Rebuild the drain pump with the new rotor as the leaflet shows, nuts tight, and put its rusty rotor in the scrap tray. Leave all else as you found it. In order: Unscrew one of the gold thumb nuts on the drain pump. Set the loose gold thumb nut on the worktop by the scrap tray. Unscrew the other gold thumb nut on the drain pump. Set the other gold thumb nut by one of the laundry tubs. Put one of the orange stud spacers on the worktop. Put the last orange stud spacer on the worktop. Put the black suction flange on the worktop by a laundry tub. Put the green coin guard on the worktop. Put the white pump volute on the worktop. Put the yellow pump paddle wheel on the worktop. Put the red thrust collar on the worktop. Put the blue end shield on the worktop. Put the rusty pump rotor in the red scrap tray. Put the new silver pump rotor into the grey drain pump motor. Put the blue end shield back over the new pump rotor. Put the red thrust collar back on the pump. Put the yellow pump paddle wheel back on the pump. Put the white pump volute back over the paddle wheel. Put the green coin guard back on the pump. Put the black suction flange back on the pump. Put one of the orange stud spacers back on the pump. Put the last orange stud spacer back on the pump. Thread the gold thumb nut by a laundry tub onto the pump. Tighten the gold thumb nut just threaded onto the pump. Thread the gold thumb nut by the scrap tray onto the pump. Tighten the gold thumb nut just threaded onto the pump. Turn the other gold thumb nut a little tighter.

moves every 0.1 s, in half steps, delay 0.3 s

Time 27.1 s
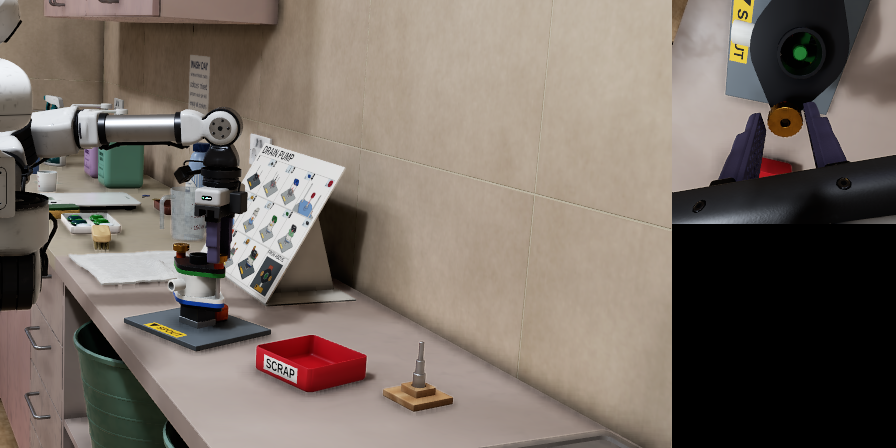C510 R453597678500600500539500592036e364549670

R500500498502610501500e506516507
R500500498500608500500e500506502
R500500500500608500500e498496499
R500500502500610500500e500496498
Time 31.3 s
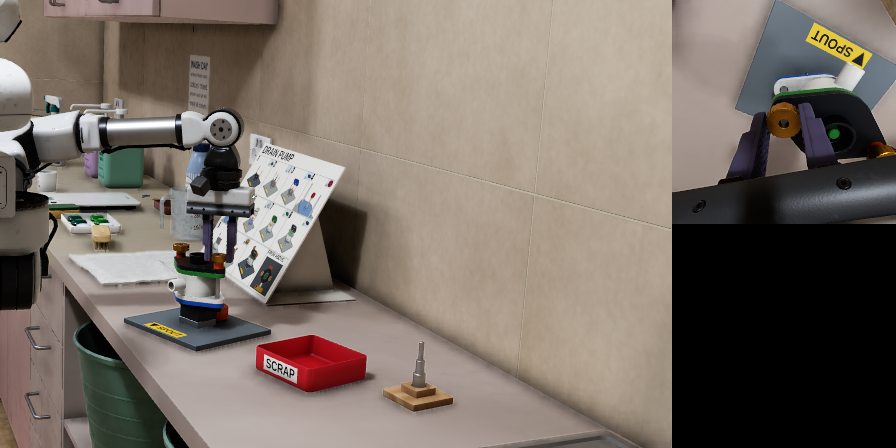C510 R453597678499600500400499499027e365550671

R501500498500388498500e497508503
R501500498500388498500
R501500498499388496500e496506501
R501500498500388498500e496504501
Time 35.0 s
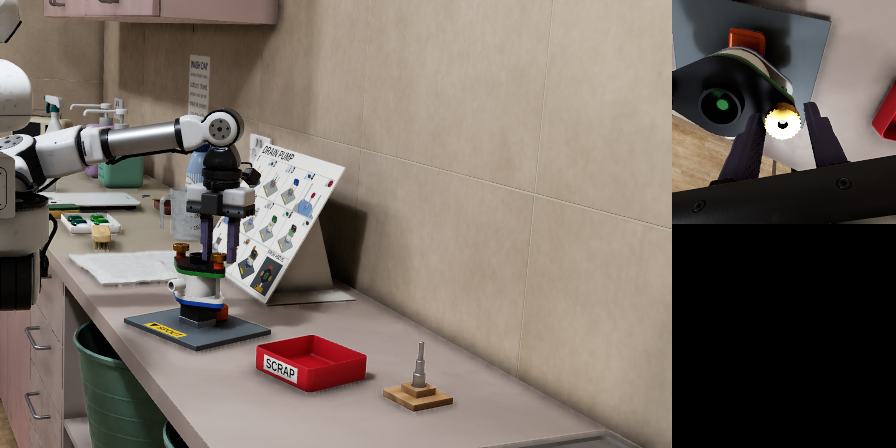C510 R454597678500600500590500456036e366558674

R500500500500608500500e500500500
R500500500500608500500
R500500500502608500500e502498500
R500500500502610500500e498498499
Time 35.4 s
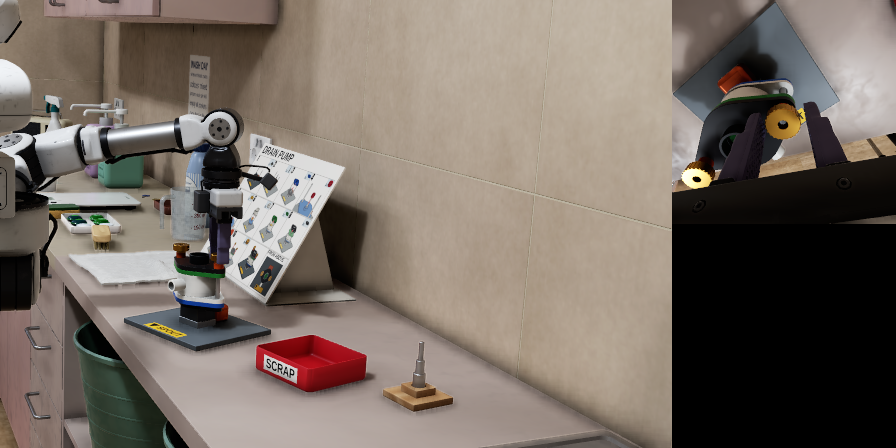C510 R454597678500600500529500404036e366559674

R500500500502610501500e500494498
R500500500500608502500e502502501
R500500500500608500500e500496498
R500500500500610500500e498496499
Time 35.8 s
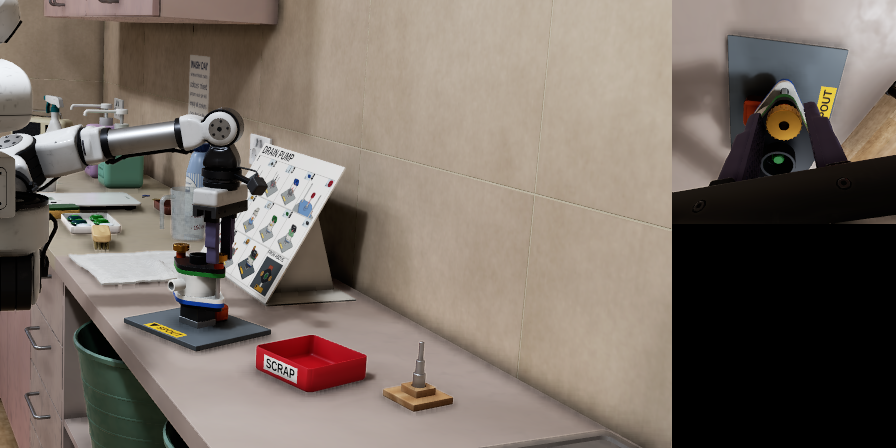C510 R454597678500600500450500413036e366559674

R500500500502610500500e500504502
R500500500500608500500e500500500
R500500500500608502500
R500500500502608500500e500496498
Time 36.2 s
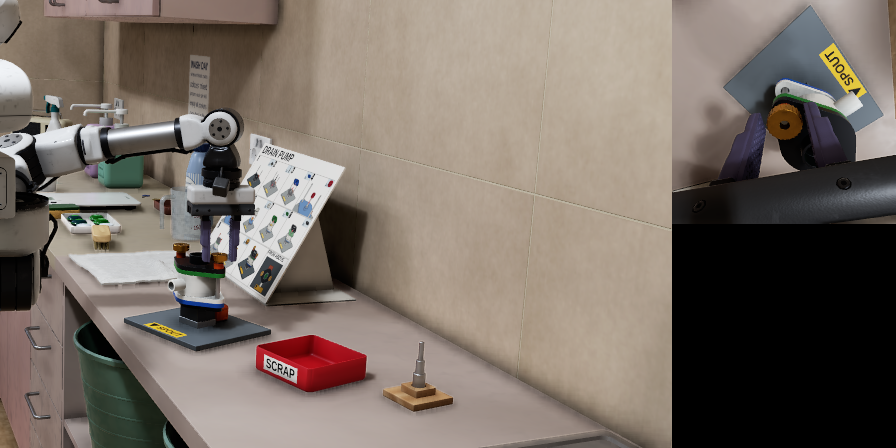C510 R454597678500600500403500477036e366558674

R500502500502610500500e498498499
R498500500500610500500
R500500500500602500464
R502500500500570500500
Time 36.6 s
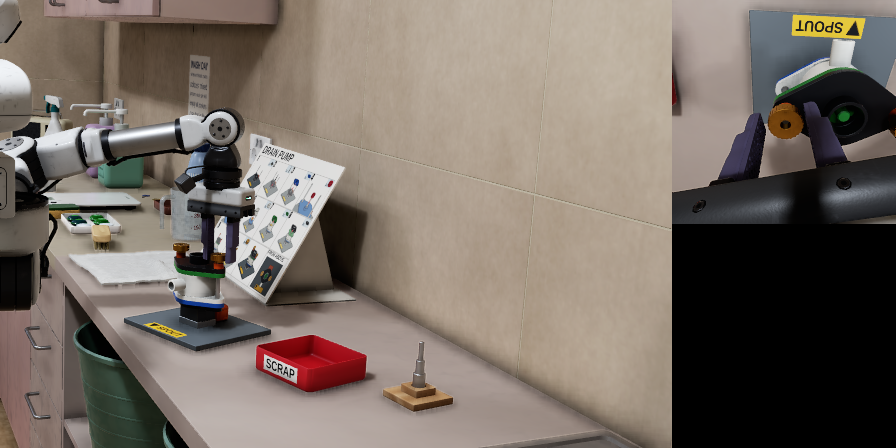C510 R454597678500600500417500555036e366559674

R501500498502534501500
R500500500502512501500
hold
hold
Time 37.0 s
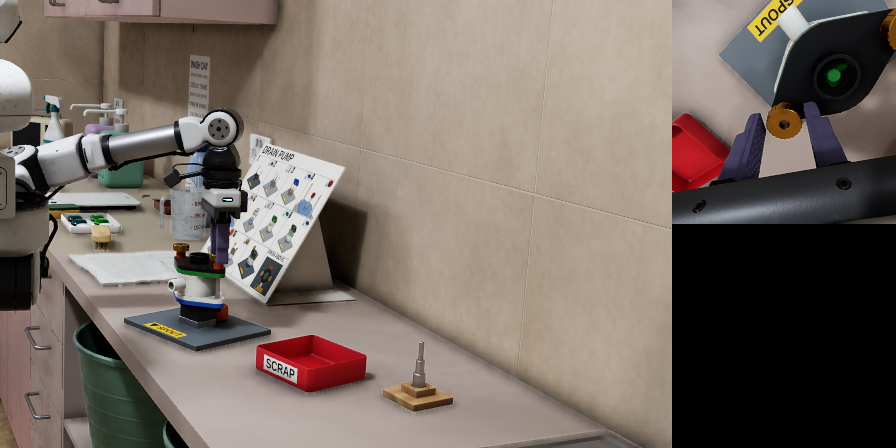C510 R454597678500600499472501596036e367564676

hold
hold
R500500498498454499500
R501500498498408499500e489468488
R501500498498390499500
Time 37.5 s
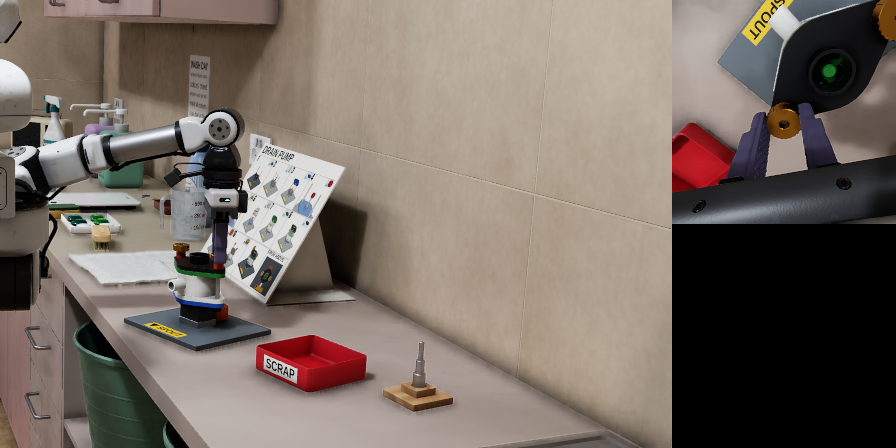C510 R453597678500600501478499597027e368564676

R501500498498390499500
R501500498498390499500
R501500498498390499500
R501500498498390499500
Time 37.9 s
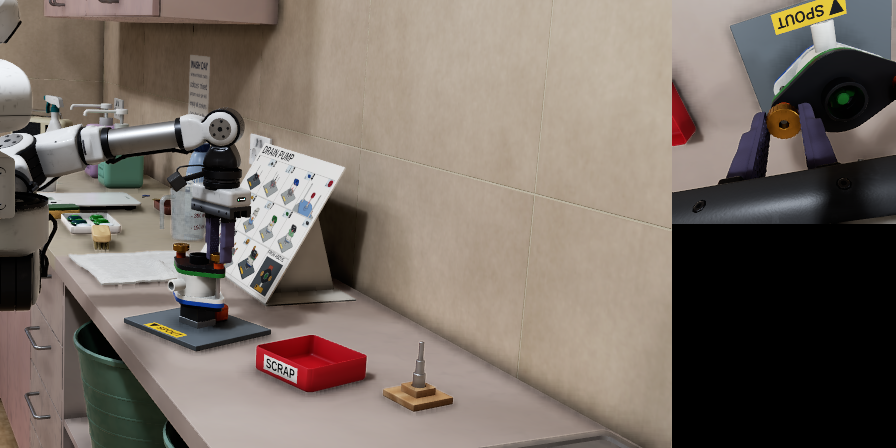C510 R453597678500600501424499564027e366558674

R501500498500390498500e494486493
R501500498500390498500e496498499
R501500498500390498500e496504501
R501500498499390496500e496500499
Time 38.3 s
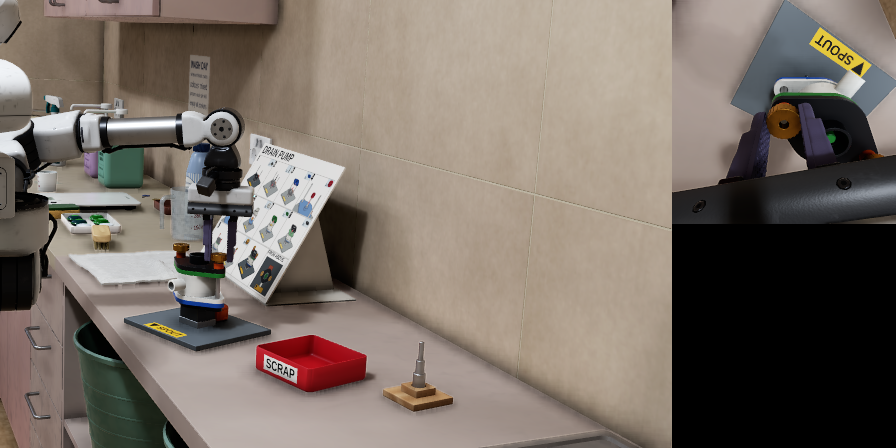C510 R453597678499600500401499488027e365551671

R501500498499390496500e496504501
R501500498500390498500e498500499
R501500498500390498500e498504500
R501500498500390498500e498500499
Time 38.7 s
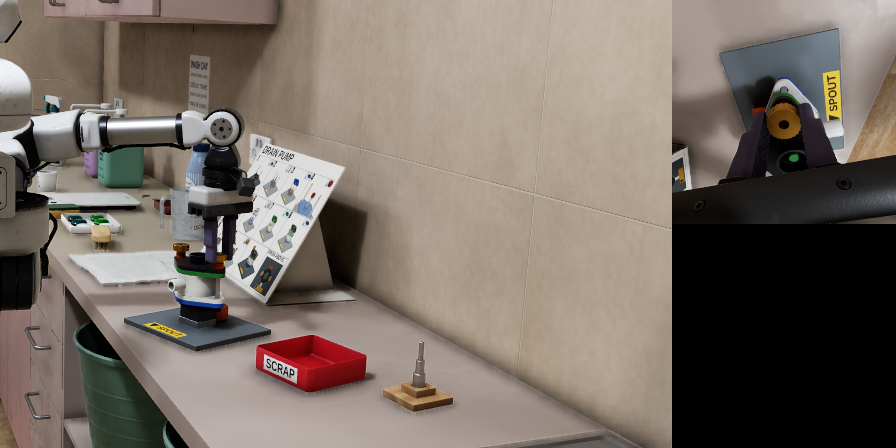C510 R453597678500600500442500419027e365550671

R501500498498390499500e500502502
R501500498498390499500e500498500
R501500498498392499500e500504502
R501500498498392499500e500502500
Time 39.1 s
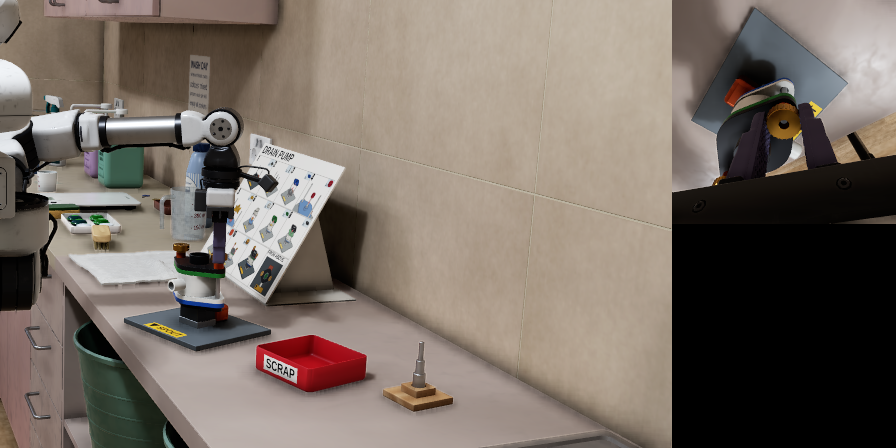C510 R453597678500600500520500402027e365550670

R501500498498390499500e498504500
R501500498498390499500e498502500
R501500498500390498500e499504502
R501500498500390498500e498498499
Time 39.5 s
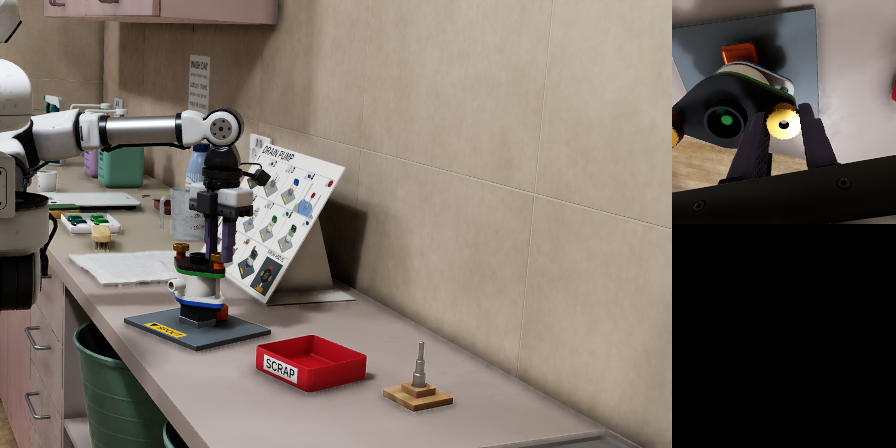C510 R453597678499600500585501448027e365550670

R501500498500390498500e498504500
R501500498500390498500e498500499
R501500498500390498500e496504501
R501500498500390498500
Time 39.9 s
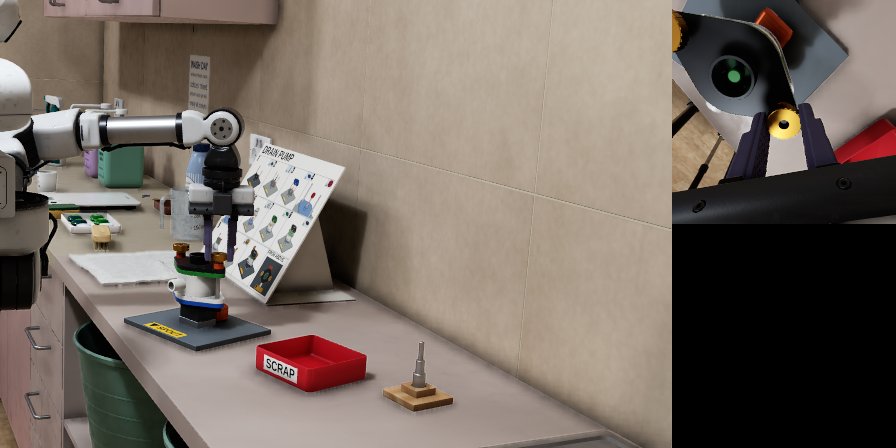C510 R453597678499600500596501527027e365549670

R501500498500398498510e496486493
R501500498500436498509
R501500498500476498500
hold
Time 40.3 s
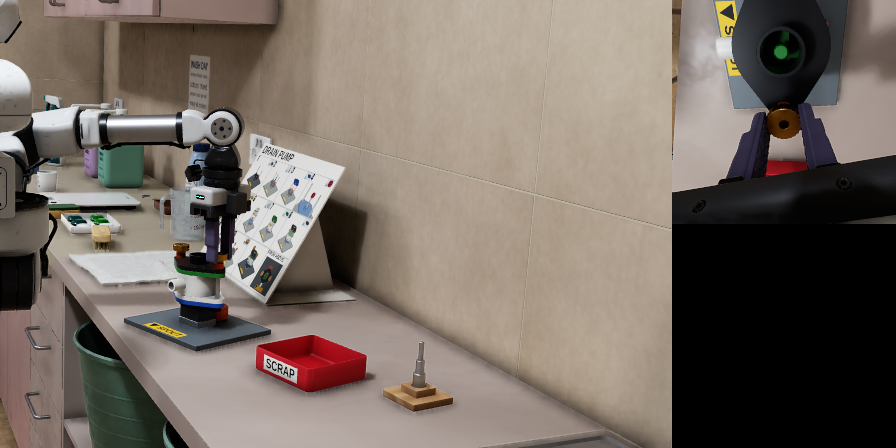C510 R453597678499600500546500589027e365548670

hold
hold
hold
hold
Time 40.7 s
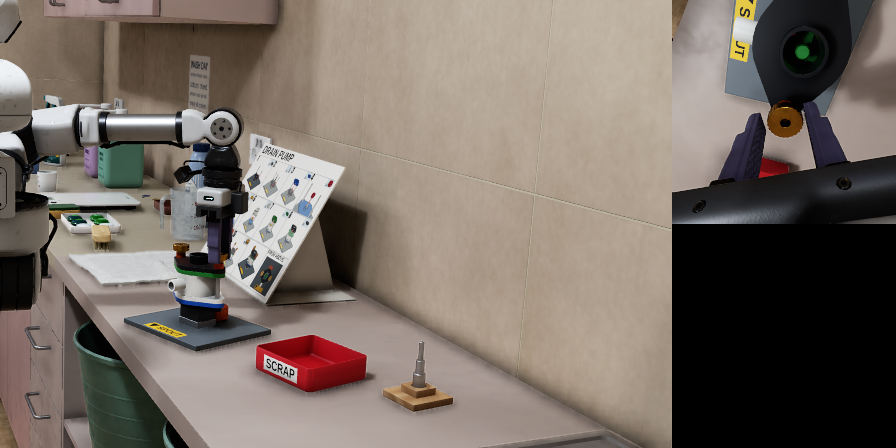C510 R454597677500600500528500596036e365547669

hold
R500500500500546500500e501524512
R500500500500592500500
R500500502500608500500
R500500500502608500500
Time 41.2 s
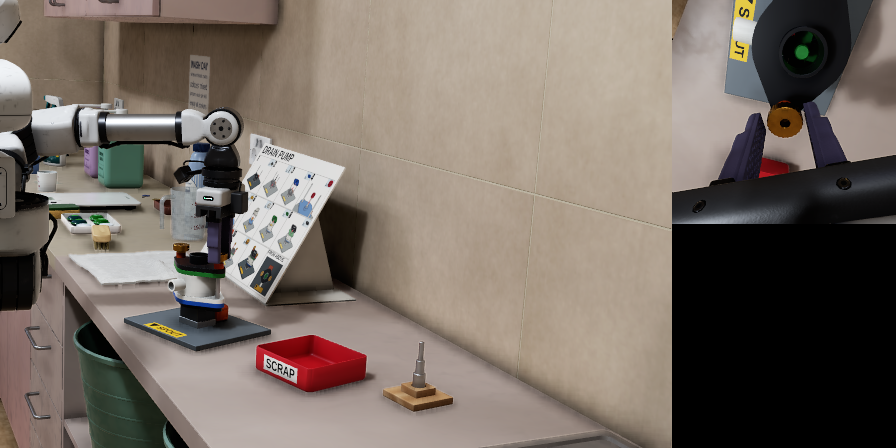C510 R454597678500600500528500596036e365547669

R500500500502608500500
R500500500500608502500e506522509
R500500500500608502500e503508503
R500500500502610500500e498496499
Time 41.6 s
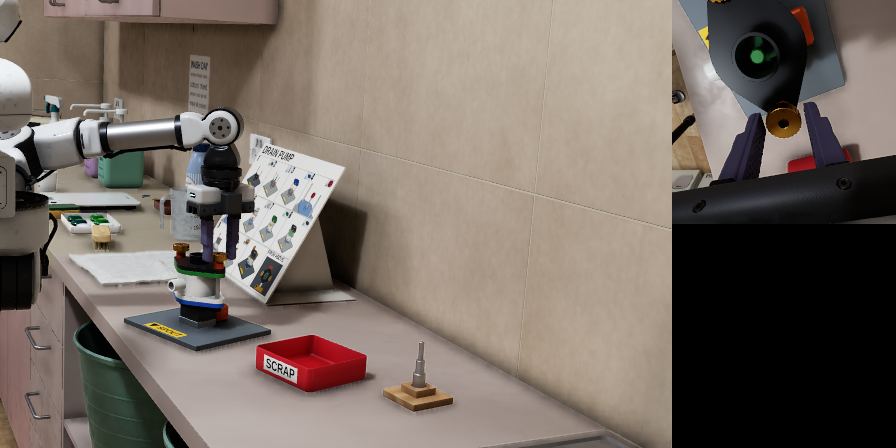C510 R454597678500600500585500552036e365556673

R500500500502610500500e498498499
R500500500500608500500e500506502
R500500500500608500500e502498500
R500500500500608500500
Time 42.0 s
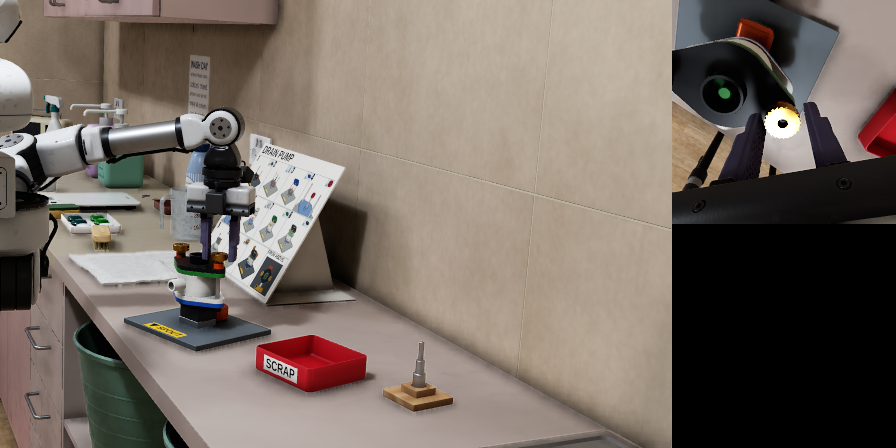C510 R454596678500600500596500473036e366558674

R500500498500608500500e498498499
R500500500500610500500e502498500
R500500500502610500500e500496498
R500500500502608500500e500500500
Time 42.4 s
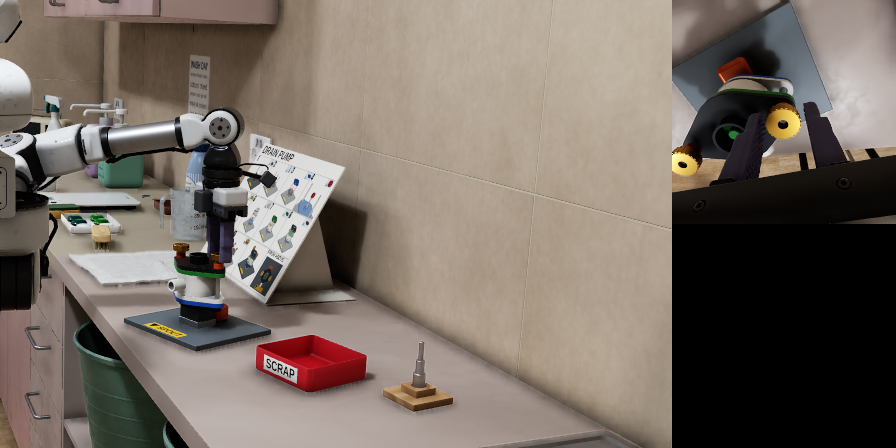C510 R453596678500600500547500412036e366559674

R500500500500608500500e500494498
R500500500500610500500e500498500
R500500500502608500500e500506502
R500500500502608500500e500500500
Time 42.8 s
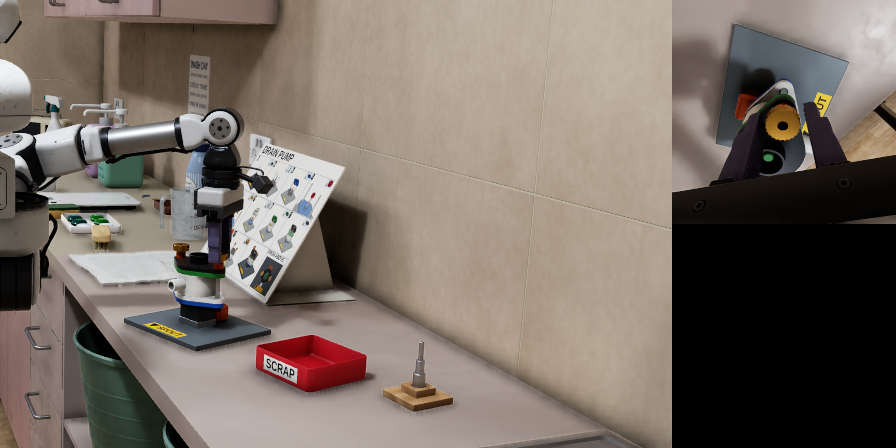C510 R454596678500600500467500406036e366559674

R500500500500610500500
R498500500500610502500e500496498
R500500500500608502500e500496498
R500498500502608500500e500496498
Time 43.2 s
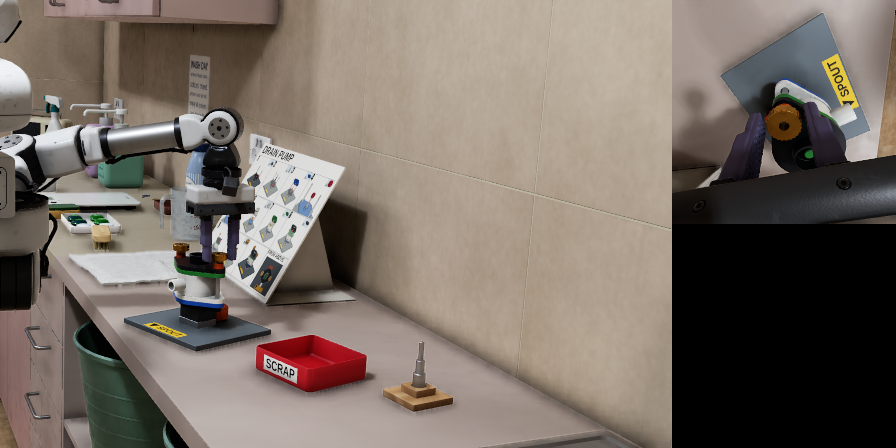C510 R454597678500600500409501459036e366559674

R502500500500608500500e500498500
R500500500500608500500
R500500500502610500500e500504502
R500502500502602500464e498498499
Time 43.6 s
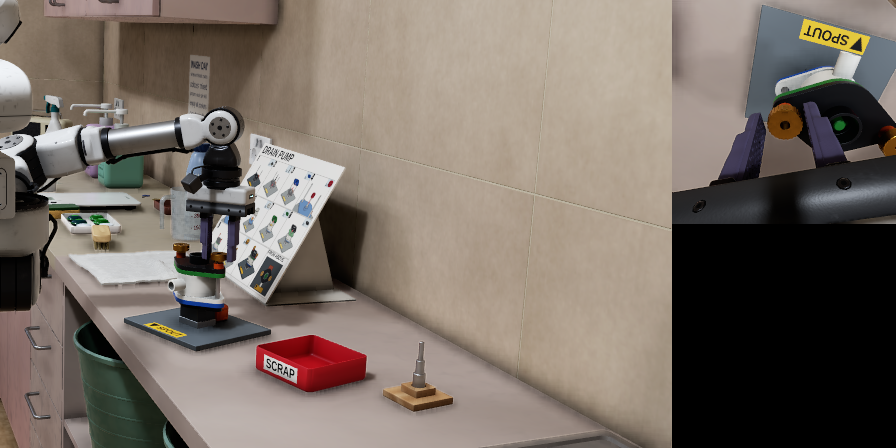C510 R454596678500600500408500539036e366559674

R498500500500570502500
R500500500500534500500
R500500500500512500500
R500500500
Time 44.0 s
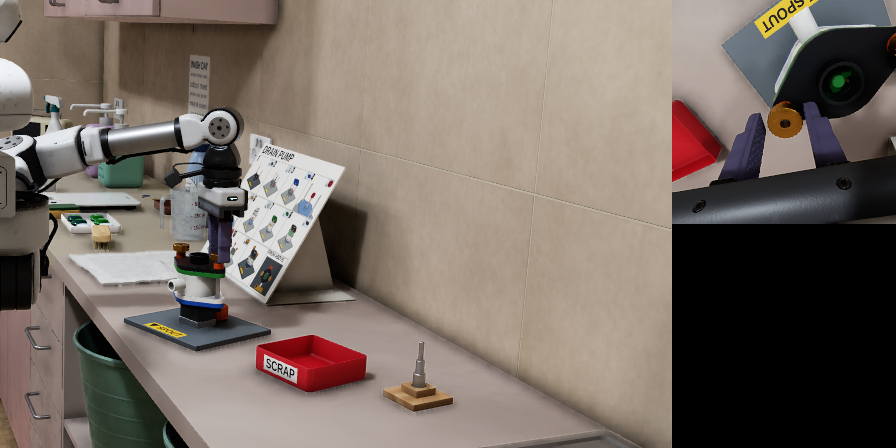C510 R454596678500600500463500593036e366559674

hold
hold
hold
hold
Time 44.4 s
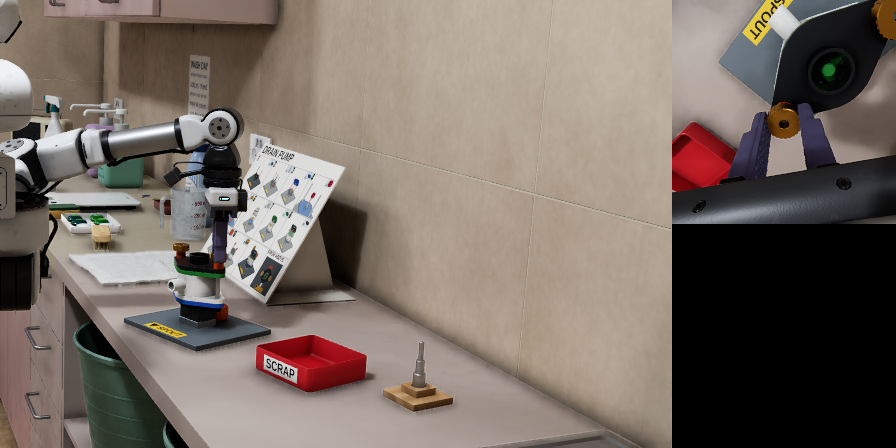C510 R453596678500600500479500598026e367561675

R501500498500454500500
R501500498500408500500
R501500498498390500500
R501500498498388500500e491456482
R500500498500388500500
R501500498498390499500e496484493
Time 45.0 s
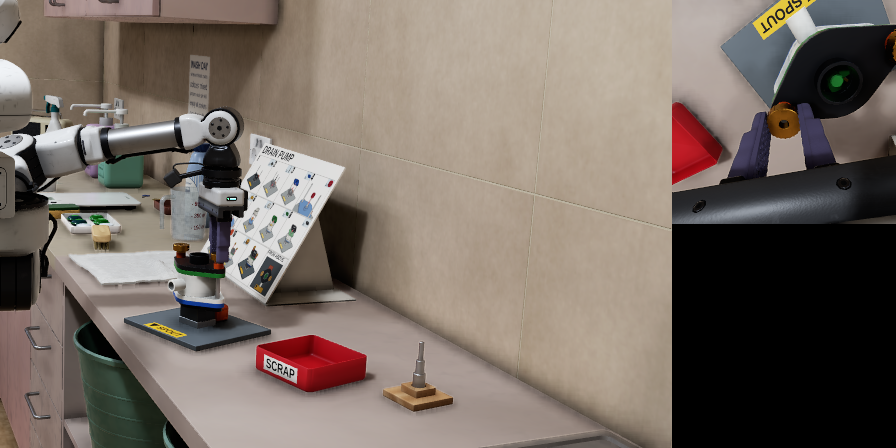C510 R453596678500600500448500586026e366558674

R501500498498390499500e499492496
R501500498498388499500e500504502
R501500498498388499500e498502500
R501500498498390499500e499506502
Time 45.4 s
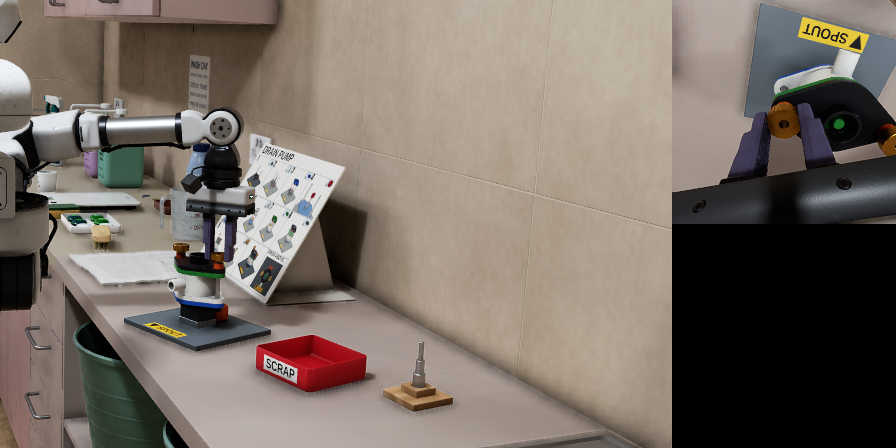C510 R453596678500600500402500520026e365551671

R501500498500390498500e498498499
R501500498500388498500e498504500
R501500498500388498500e498498499
R501500498500390498500e497506503
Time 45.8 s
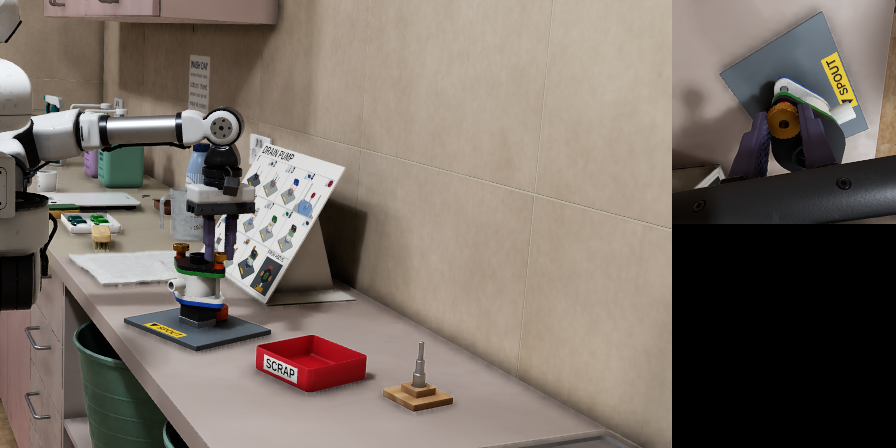C510 R453596678499600500419500441026e365550671

R501500498500390498500
R501500498499388496500e496506501
R501500498500388498500e496502499
R501500498500390498500e499506502
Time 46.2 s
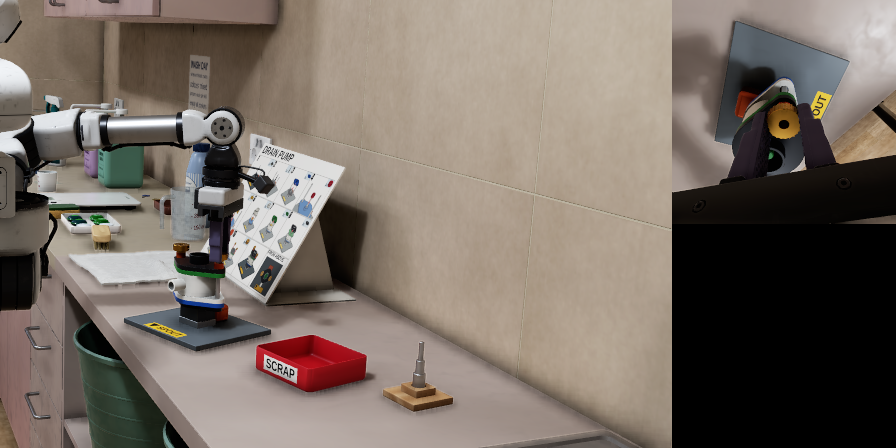C510 R453596678499600500489500401026e365550671

R501500498500388498500e498498499
R501500498498388499500e498504500
R501500498500390498500e498504500
R501500498500390498500e499508504
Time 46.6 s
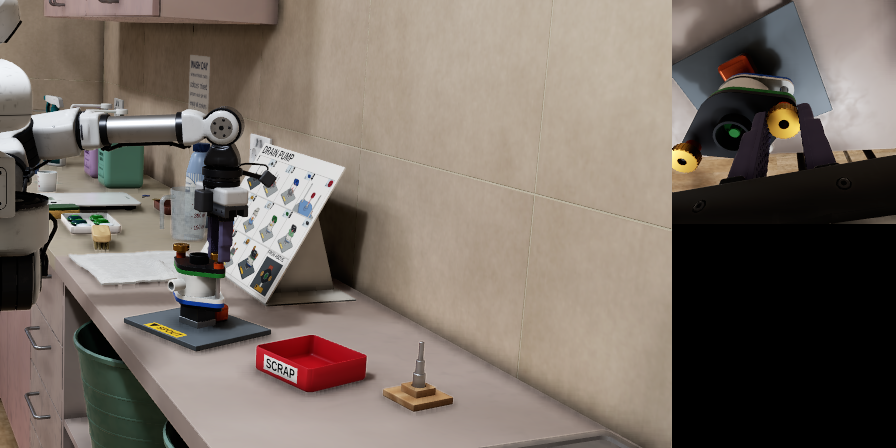C510 R453596678500600500566501424026e365550670

R501500498500388498500e498502500
R501498498500388498500e498504500
R501498498500390498500e496500499
R501498498499390496500e496502501
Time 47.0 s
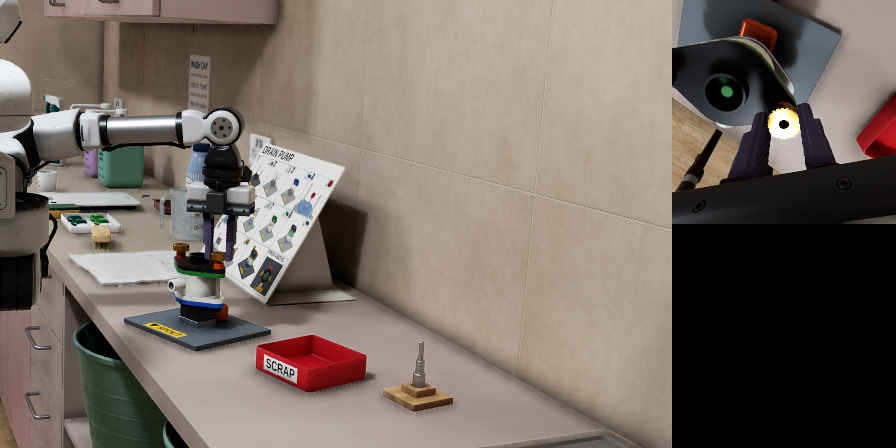C510 R453596678499600500600501497026e365550670

R501498498499388496500
R501498498500396498500e496488493
R501496498500436498500e500506502
R501494498500476498500e500518508
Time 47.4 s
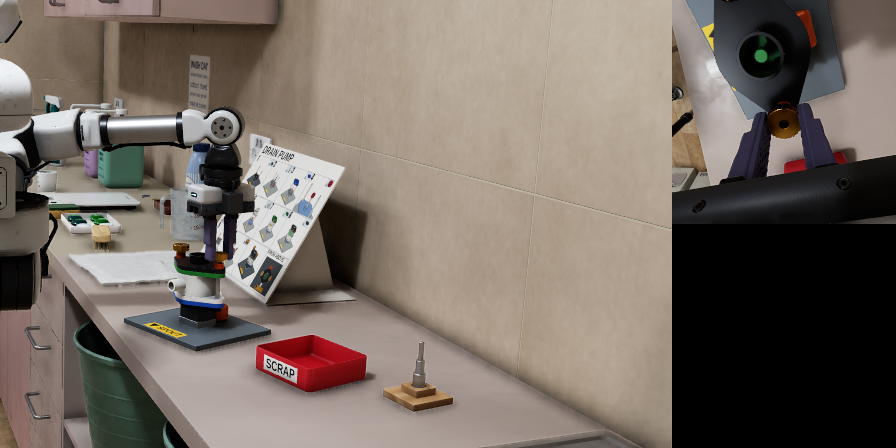C510 R453596678499600500570501572026e365550670

R501492498
hold
hold
R501492498500502498511
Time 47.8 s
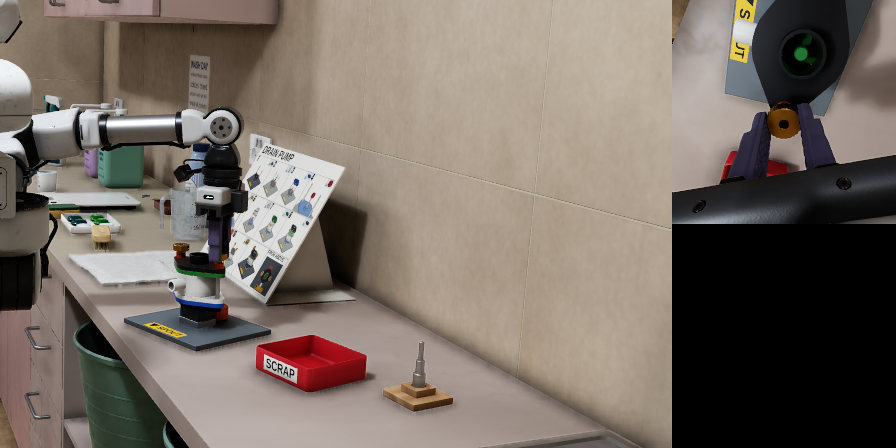C510 R453596678500600500527500596026e365550670

hold
hold
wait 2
R500500502500500500500
hold
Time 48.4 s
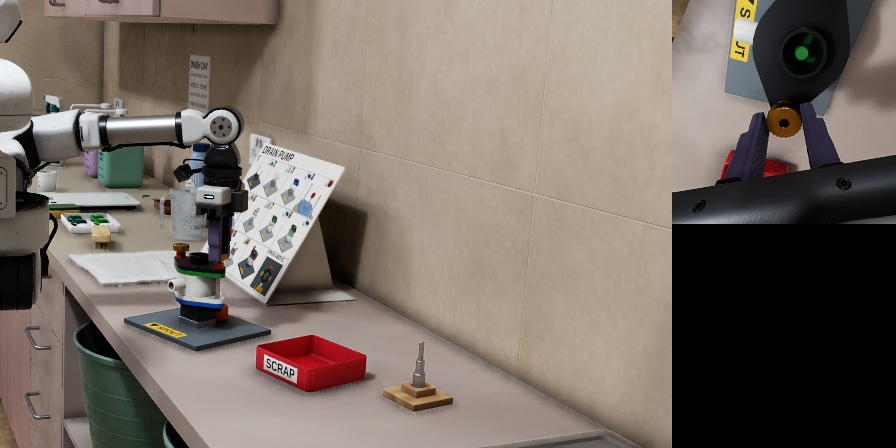C510 R454596678500600500527500596036e365550671

hold
hold
R500500500500546500500
R500502500500592500500
R500502500500608500500
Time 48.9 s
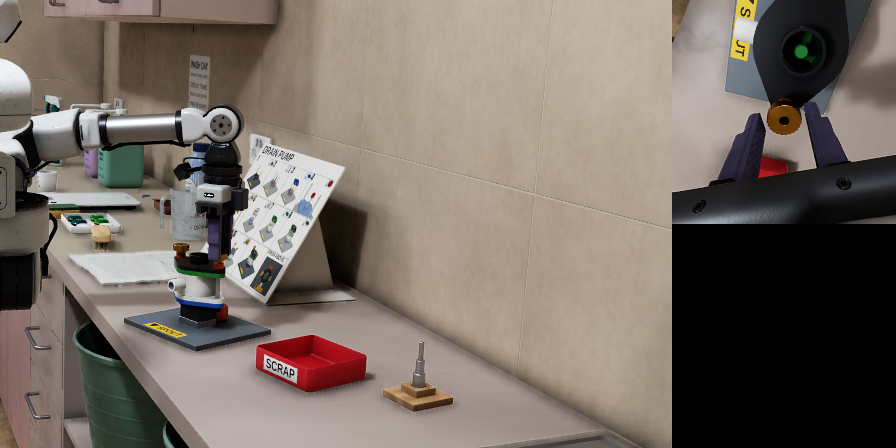C510 R454595678500600500527500596037e365550670

R500500500502608500500
R500500500502608500500e503514505
R500502500502610501500
R500500500500610500500e498502500
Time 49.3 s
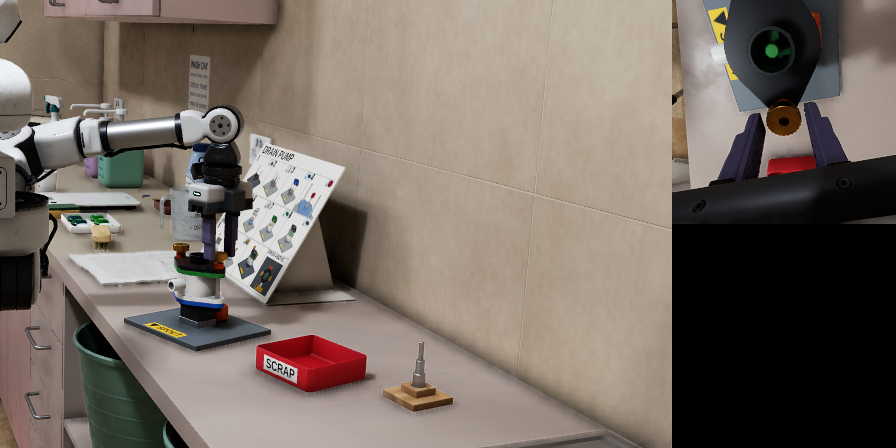C510 R454595678500600500572500569037e366556673

R500500500500610500500e498498499
R498500500502608500500e497492497
R500502500502608500500e500498500
R500500500500610500500e503506503
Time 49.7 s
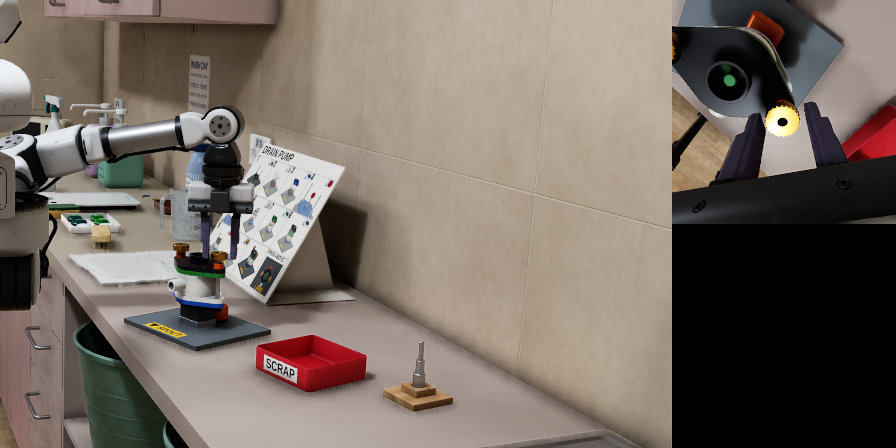C510 R454596678500600500600500494037e367558674

R500500500500610500500e500500500
R500500500502610500500
R500500498502610500500e500498498
R500502500500608500500e502500500
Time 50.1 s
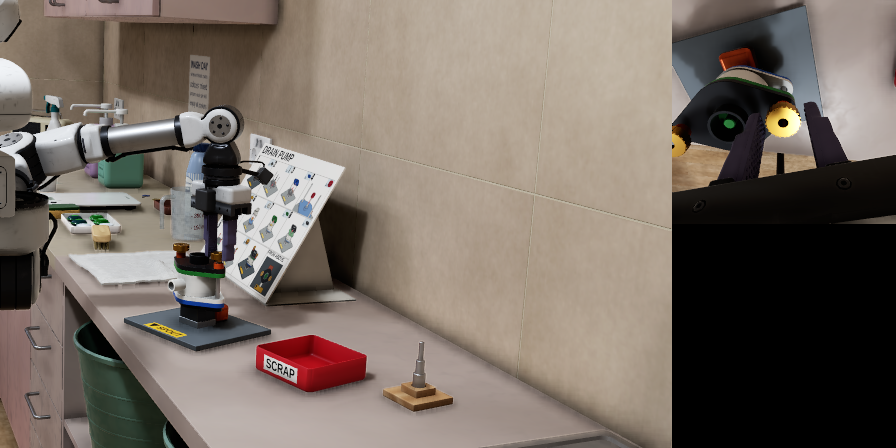C510 R454596678500600500564500423037e366558674

R500500500500608502500e500492498
R500502500500610500500e500498500
R500502500502610500500e500500500
R500500500502608500500e498504500
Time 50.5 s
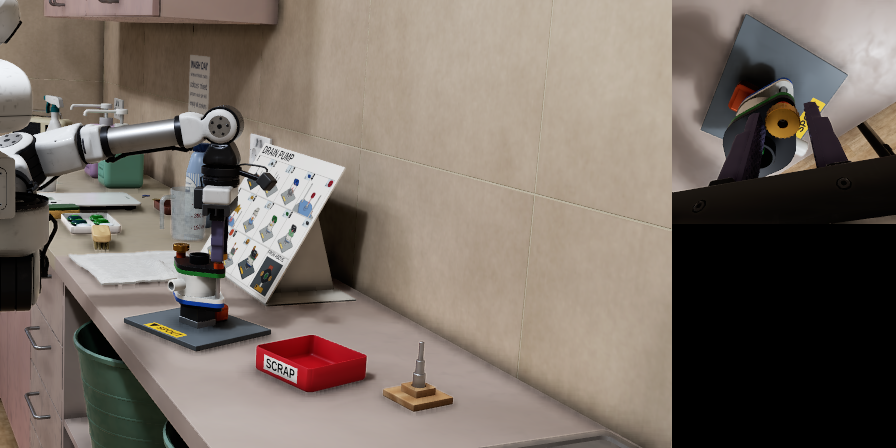C510 R453596678500600500487500401037e366559674

R500500500500608500500e500506502
R500500500500610500500e502498500
R500500500502610500500e500500500
R500500500502610500500e500494498
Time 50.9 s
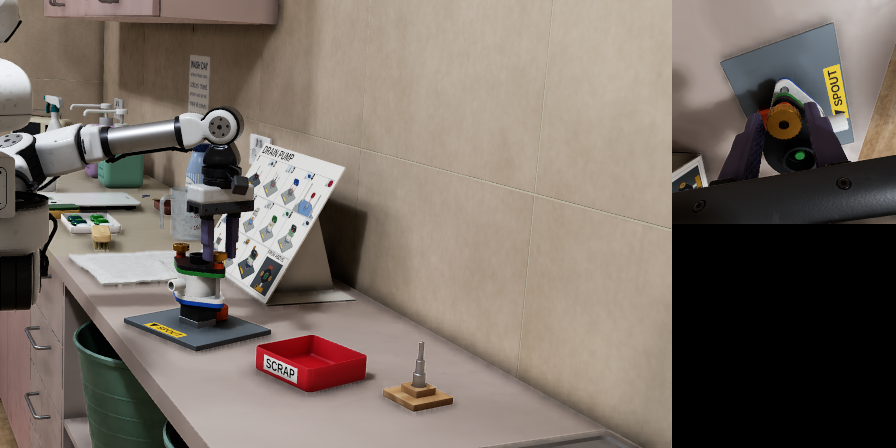C510 R454596678500600500419500442037e366558674

R500502500500610502500
R500500500500608502500e502496500
R500502500500608500500e498498499
R500500500502610500500
